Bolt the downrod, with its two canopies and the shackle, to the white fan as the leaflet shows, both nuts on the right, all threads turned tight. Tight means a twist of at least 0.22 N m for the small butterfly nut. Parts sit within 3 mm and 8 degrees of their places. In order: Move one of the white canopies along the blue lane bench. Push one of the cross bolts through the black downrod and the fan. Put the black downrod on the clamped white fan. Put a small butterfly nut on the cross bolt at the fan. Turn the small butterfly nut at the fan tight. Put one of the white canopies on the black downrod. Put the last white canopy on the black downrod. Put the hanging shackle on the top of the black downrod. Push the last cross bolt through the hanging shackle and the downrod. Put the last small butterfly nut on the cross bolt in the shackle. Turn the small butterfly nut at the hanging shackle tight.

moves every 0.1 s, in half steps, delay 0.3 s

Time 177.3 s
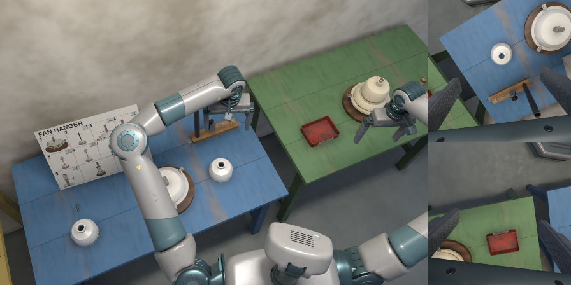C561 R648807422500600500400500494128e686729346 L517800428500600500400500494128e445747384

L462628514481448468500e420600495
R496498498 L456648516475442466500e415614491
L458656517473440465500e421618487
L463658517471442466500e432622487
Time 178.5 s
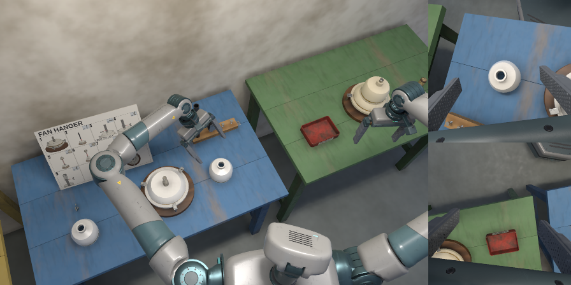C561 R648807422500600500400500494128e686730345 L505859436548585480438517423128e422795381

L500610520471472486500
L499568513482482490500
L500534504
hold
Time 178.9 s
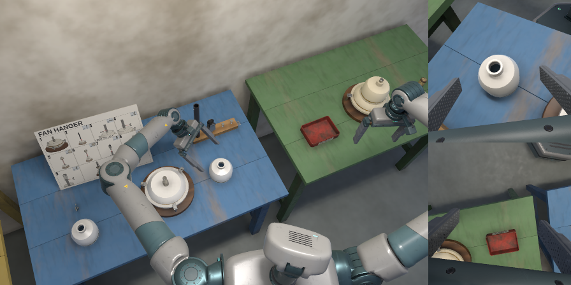C561 R648807422500600500400500494128e686730345 L503884441562574475458504409128e427812383

hold
hold
hold
hold
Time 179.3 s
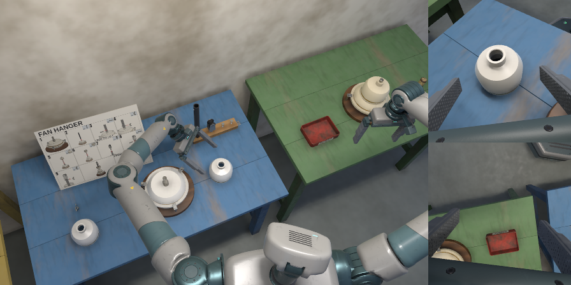C561 R648807422500600500400500494128e686730345 L503890442566571474464500407128e429816384

hold
L499496497
hold
L501496498
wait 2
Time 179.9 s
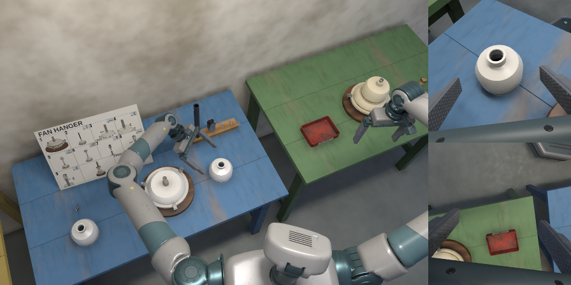C561 R648807422500600500400500494128e686730345 L503890442566571475464500407128e429816383

L506504496
L512514492
L522528488
L530542486
L537550483
L540554482e527528509
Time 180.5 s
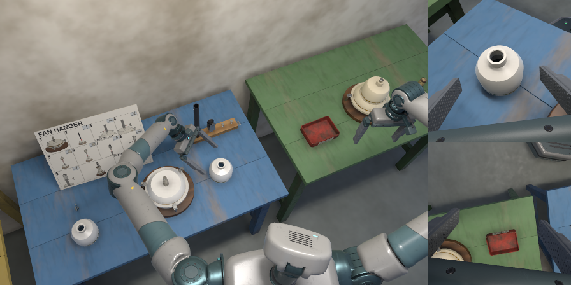C561 R648807422500600500400500494128e686730345 L505891442566571474464500407128e429817384

L540552482
L537550483
L533548483
L530542486
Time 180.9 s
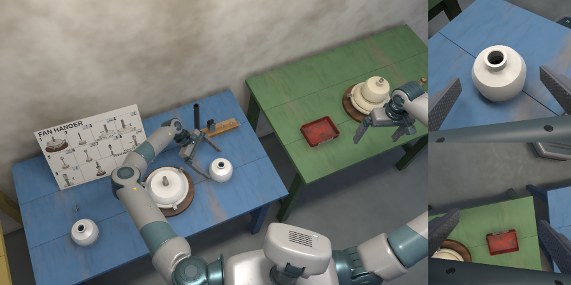C561 R648807422500600500400500494128e686730345 L510899440566571474464500407128e432821384

L524534488
L519526491
hold
hold
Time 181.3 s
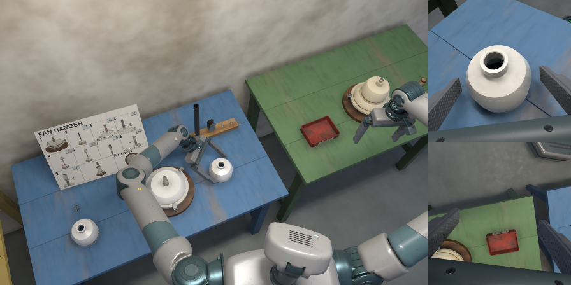C561 R648807422500600500400500494128e686730346 L516907437566571474464500407128e435826385

hold
hold
L499498497500500500460
L501498498500500500460
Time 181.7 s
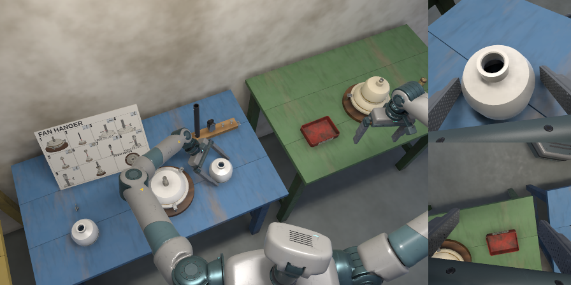C561 R648807422500600500400500494128e686730346 L518909437566571474464500407128e436827385

L501498498500500500460
L499498497500500500490
L499490497500500500490
L499476497500500500490
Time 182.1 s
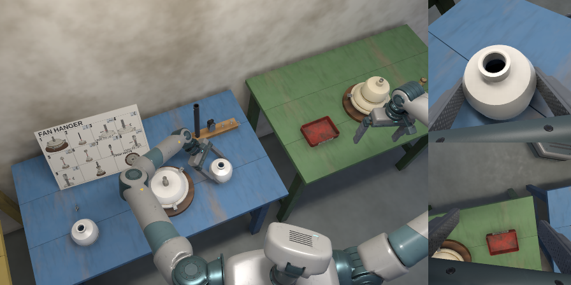C561 R648807422500600500400500494128e686730346 L518909437566571474464500407103e436827385

L498460499
L498450499
L498456499
L501470498
hold
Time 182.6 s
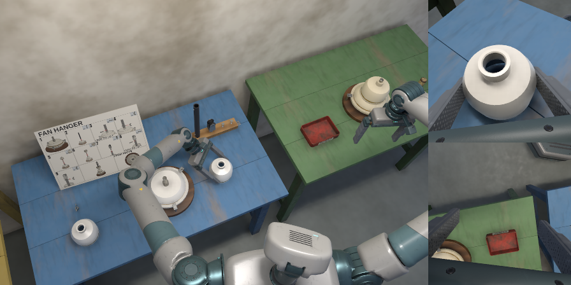C561 R648807422500600500400500494128e686730346 L518906437566571474464500407102e434824385

hold
hold
hold
L524498484
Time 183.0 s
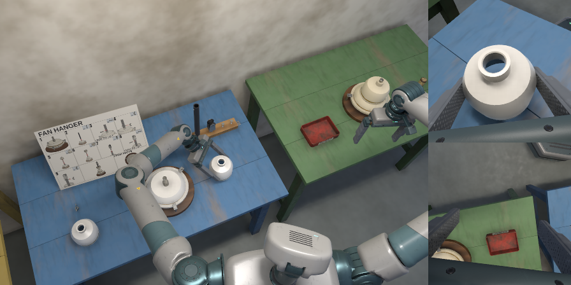C561 R648807422500600500400500494128e686730346 L518902437566571474464500407102e434823385

L551500467
L582500448
L602502438e519498512
L613500432
L618502430
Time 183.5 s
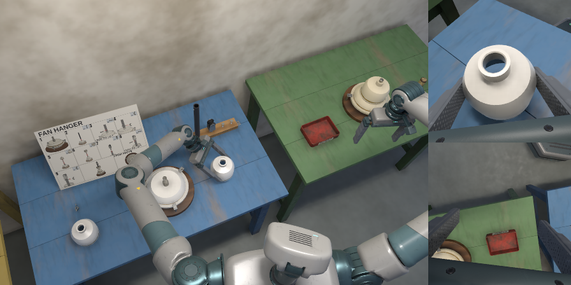C561 R648807422500600500400500494128e686730346 L522902434566571474464500407102e434823385

L619502428
L613506430
L588518445
L558532464
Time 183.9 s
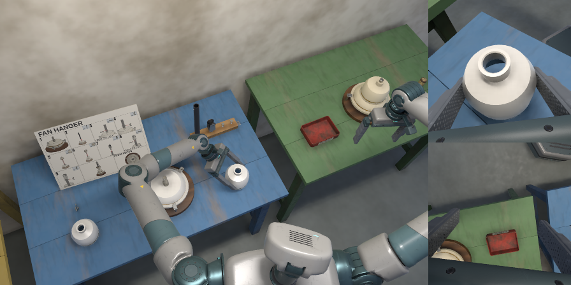C561 R648807422500600500400500494128e686729346 L540903424566571474464500407102e438822388

L528536479
L511530489
L502518496
hold
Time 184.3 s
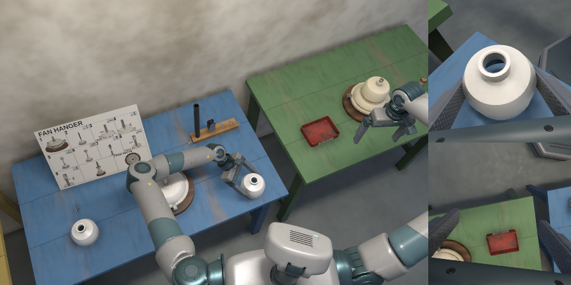C561 R648807422500600500400500494128e686729346 L554906416566571474464500407102e444826390

hold
hold
L499498497500500500525
hold
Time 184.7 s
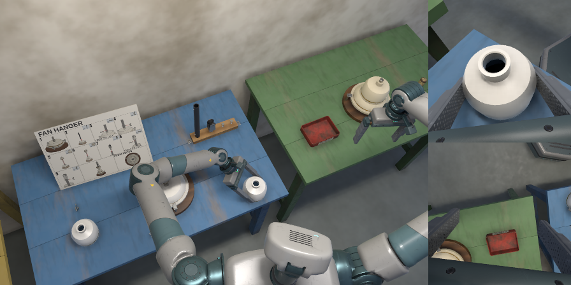C561 R648807422500600500400500494128e686729346 L555909415566571474464500407102e445827390

hold
hold
L496496498
L486478503
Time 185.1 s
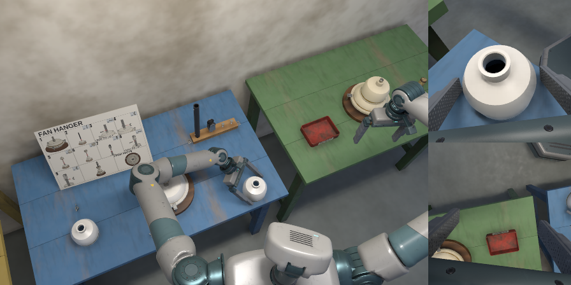C561 R648807422500600500400500494128e686729346 L555909415566571474464500407127e445827390

L475456509e480470500
L459428515e468452500
L448412522502502501500
L438406535509502504500
L434410555520504508471
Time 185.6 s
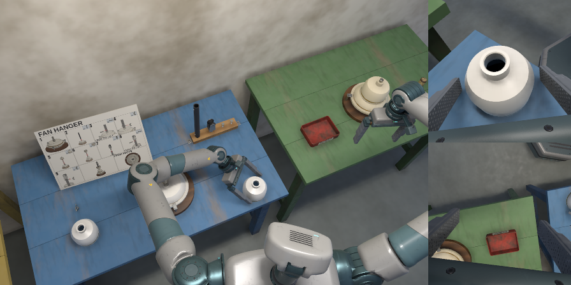C561 R648807422500600500400500494128e686730346 L552904416566571474464500407127e442823390

L435432590540510519500
L437456621559514531460
L441478642571518543470e533404531
L445486648575520549463e553402539
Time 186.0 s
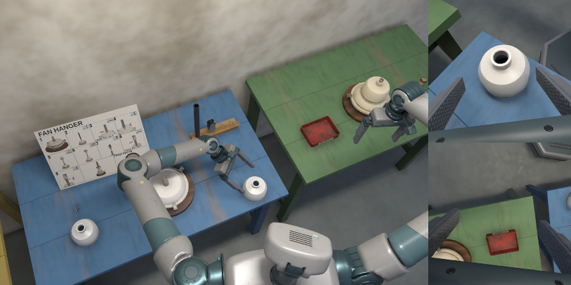C561 R648807422500600500400500494128e686730346 L542890424563575480462507408098e435812389

L451492649573524554500e571408543
L456494646571524558486e583416541
L464496643567526563500
L469500641564526565500
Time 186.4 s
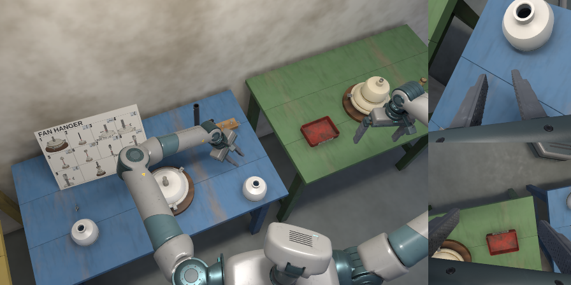C561 R648807422500600500400500494128e686730345 L533888447542591507448530420039e441797394

L478502640560526570500
L485506639555524575500
L494510638552524578500e666526539
L501512633547520580500e672558530
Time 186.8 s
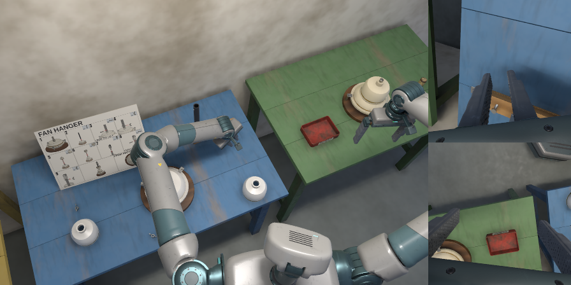C561 R648807422500600500400500494128e686730345 L528888470513593535426533441026e458788400

L507512613540516571500e653582518
L511512589530512558500e625588507
L508506553519506538500e582570500
Le548544498
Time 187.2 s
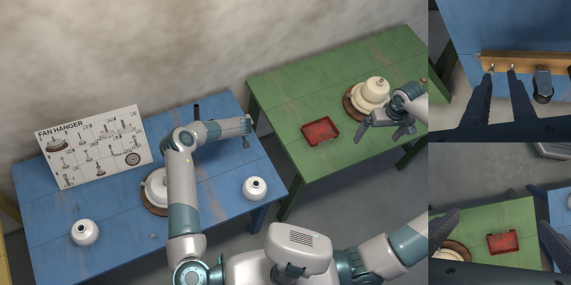C561 R648807422500600500400500494128e686730346 L528890492482580558410511457026e482793406

hold
hold
hold
hold
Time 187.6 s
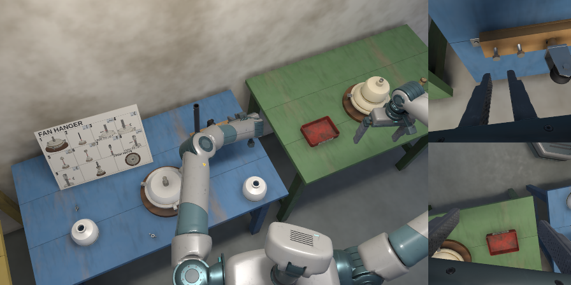C561 R648807422500600500400500494128e686729345 L529891499472571564408500460026e492801406

hold
L499500497
L497500497
hold
hold
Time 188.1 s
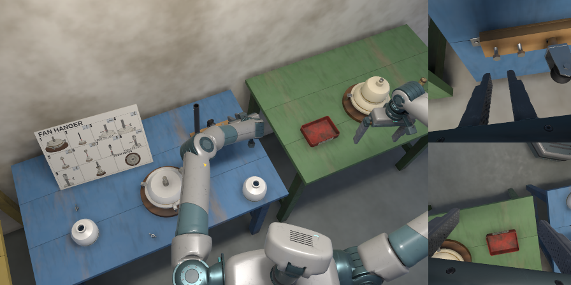C561 R648807422500600500400500494128e686730345 L529891498471571565408500460026e492801406

hold
L497510501
L496522505
L494538510
L492546514
L492542514
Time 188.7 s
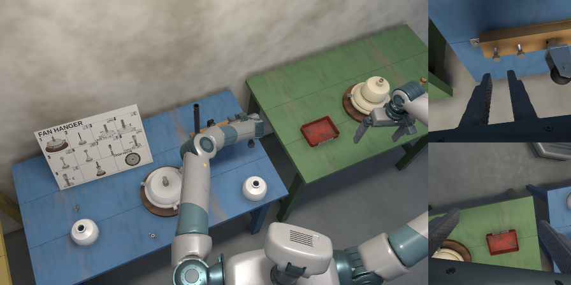C561 R648807422500600500400500494128e686730345 L529893499471571565408500460026e493802406

L492534510
L493520506
hold
hold
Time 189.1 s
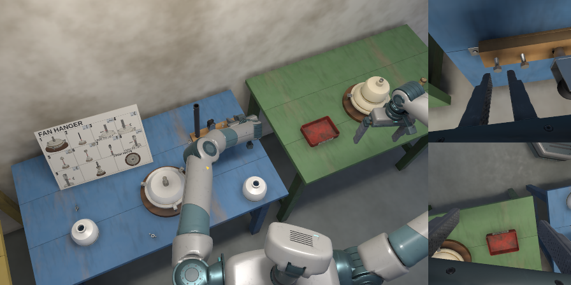C561 R648807422500600500400500494128e686730345 L528900501471571565408500460026e495809405

hold
L499496497500502500474
hold
hold
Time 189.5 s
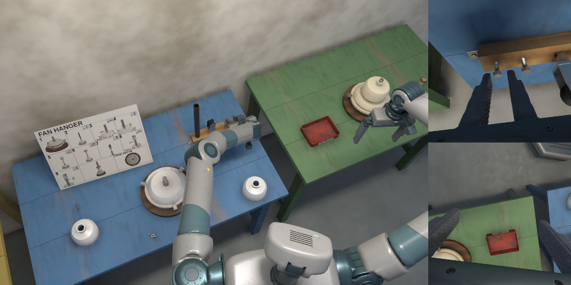C561 R648807422500600500400500494128e686730345 L527901502471571565408500460026e496810405

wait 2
L498486499
L499474497
L499456497
L497444497
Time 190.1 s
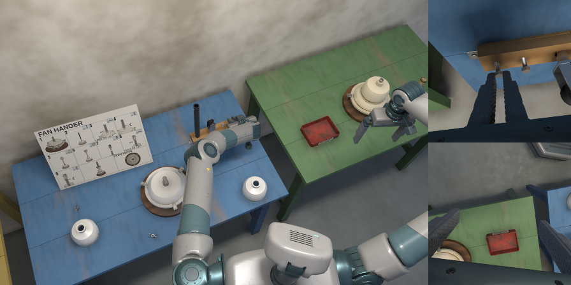C561 R648807422500600500400500494128e686730345 L528901502472571565408499461012e495810405

L497444497
L499450497
L499468497
hold
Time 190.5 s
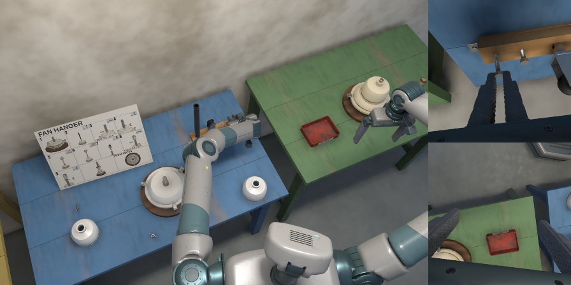C561 R648807422500600500400500494128e686730345 L527895502472571565408500461012e493804405

hold
hold
L490472487498498488500
L480442474494496478500
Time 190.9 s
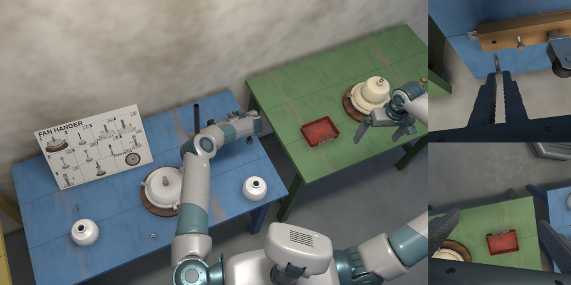C561 R648807422500600500400500494128e686730345 L528890502472571565408499461012e492801406

L468400458488492462500
L458370446481490451500
L452350439477486445500
L451340434474484444500
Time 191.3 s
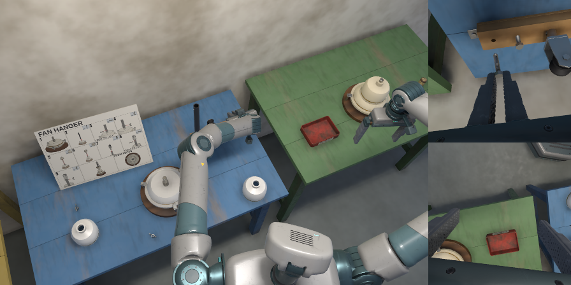C561 R648807422500600500400500494128e686730345 L526886500476573564409505460012e483795406

L454338433472484443500
L455336431469484444500e375428446
L453336431467484445500
L452338432465484449500
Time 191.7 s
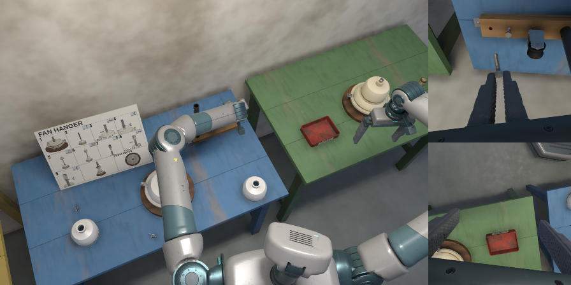C561 R648807422500600500400500494128e686730345 L519863491494585553416525451012e459779400

L458356439467486454500
L467382449472488464500
L480424466481492477500
L490458483
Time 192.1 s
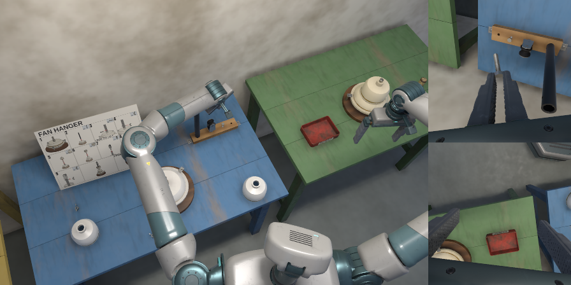C561 R648807422500600500400500494128e686730345 L511838481515591538431537438012e442769391

hold
L497494497
hold
hold
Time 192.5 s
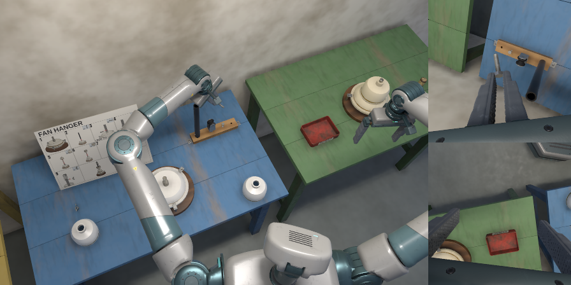C561 R648807422500600500400500494128e686730346 L508826476525592530438539432012e438768388

hold
hold
B500500506
B500500517
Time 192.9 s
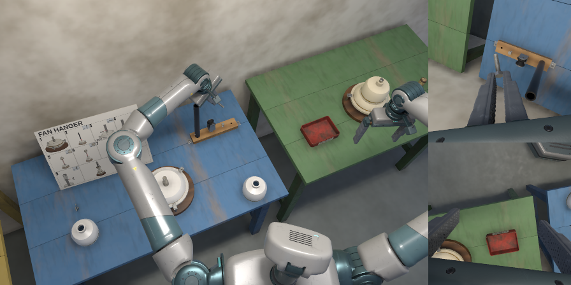C561 R648807422500600500400500494128e686729346 L508826476525592529439539431012e438768388

B500500531
B499500544
B499500555
L497498497501500498500 B499499564
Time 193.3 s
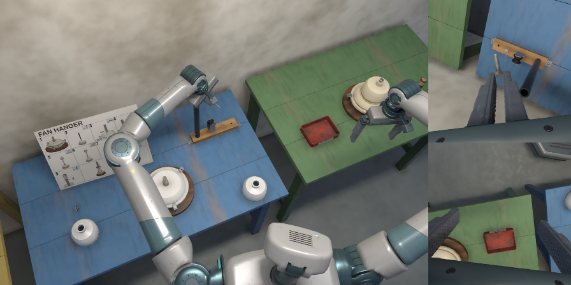C561 R643807426500600500401500489128e684730351 L500826474524592531442539429012e434768383

B500499572
B499499578
B499500581
B499500581
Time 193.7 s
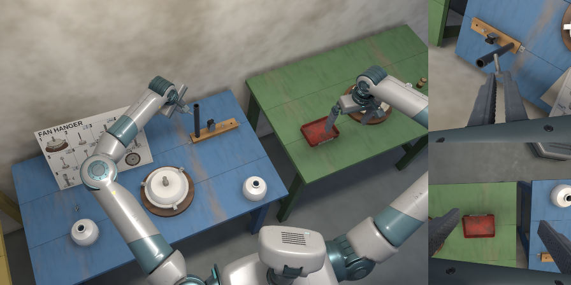C561 R616807439500600500404500472128e670729373 L467826461519592534455539420012e418768361

B500500580
B500500576
B499500570
B499500561
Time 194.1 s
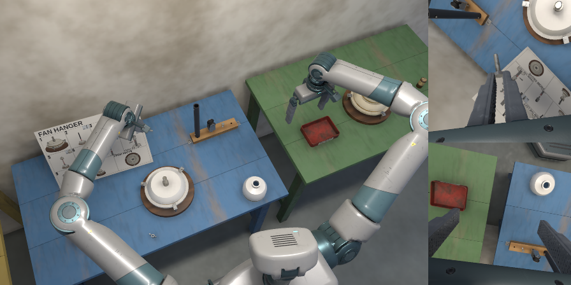C561 R579807450500600500413500451128e647729398 L429826437510592538475539412012e404768328

B499499552
B500499540
B500500528
L503498499 B500500514
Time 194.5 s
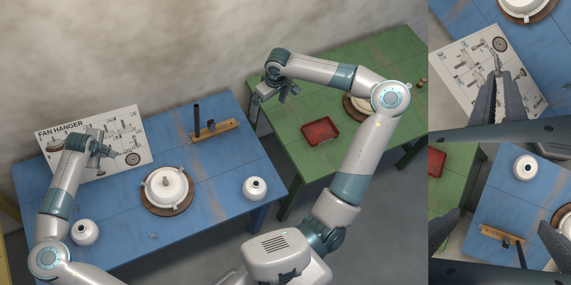C561 R549807452500600500423500436128e625729413 L404826413504592539491539409012e399768301

hold
hold
hold
hold
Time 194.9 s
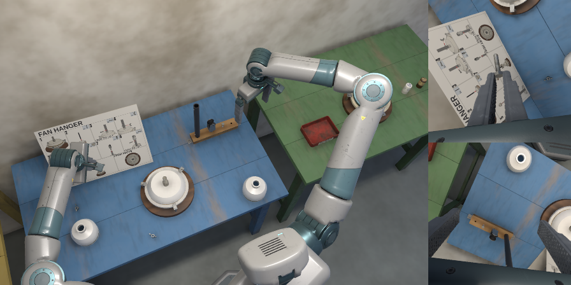C561 R541807451500600500427500432128e618729416 L398826405502592539496539408012e399768293

hold
R514496482498512506500
R532498466493528512483
R558506450487548521500
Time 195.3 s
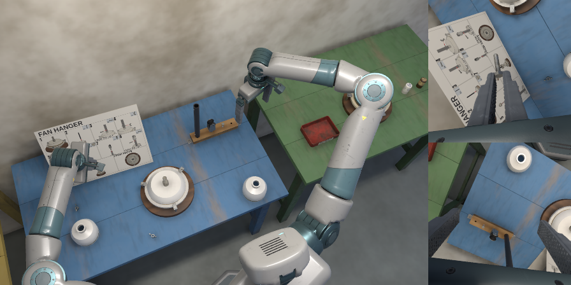C561 R541807452500600500427500432128e619729416 L398826405501592539496539408012e399768293

R578520448482562527482
R590540461477572529500
R589558479471574527486
R576572499468568524500
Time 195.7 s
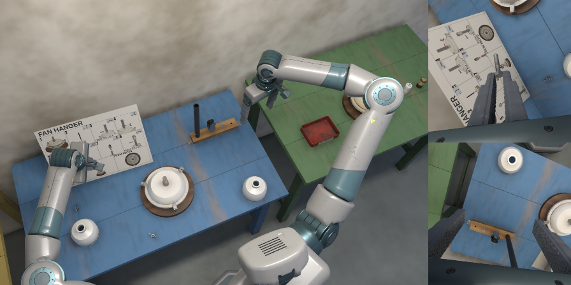C561 R548808446490599496415490449096e633735413 L398826405502592539496539408012e399768293

R562576513470562520500
R548578524471556518489e564626496
R537580531470552516500e545600495
R526590541468552515489
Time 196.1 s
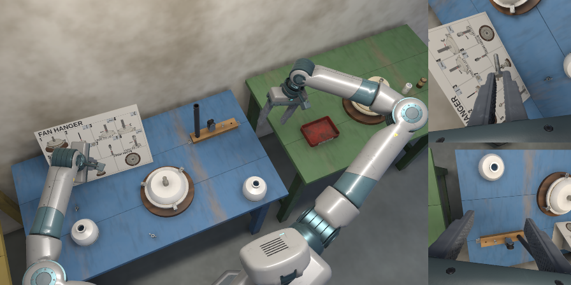C561 R561818444472595488405471488082e654758411 L398826405501592539496539408012e399768293

R514604556463554515500
R497612566459556515500
R477612571460554514500
R461606568460550512500e465690548
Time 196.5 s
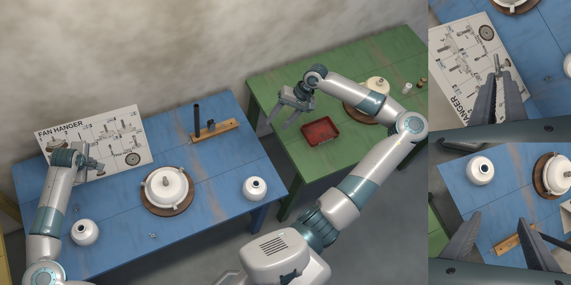C561 R566832451458589481410462521060e661773410 L398826405501592539496539408012e399768293

R441596564463544511500e440718551
R424590562463542511500
R402584559464538509500
R382580559464536509500
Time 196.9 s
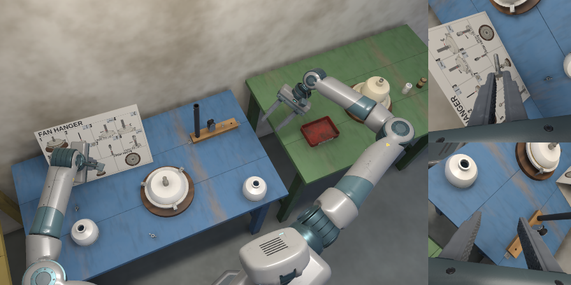C561 R561849463446580475424465554060e657798417 L398826405501592539496539408012e399768293

R366574557465534507500
R354566554465532507500
R347558549467528506500
R343550545469526507500
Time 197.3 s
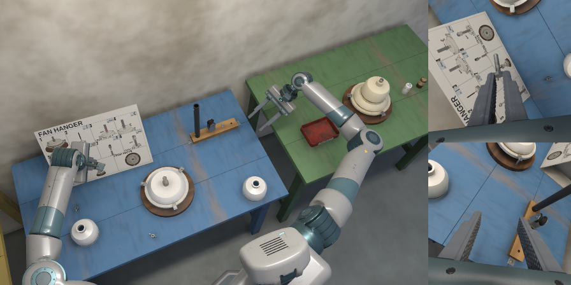C561 R545863473436571471438475575060e639825425 L398826405501592539496539408012e399768293

R340544540472524506500
R338538536472522504500
R349530530477520503500
R369522523481516503500
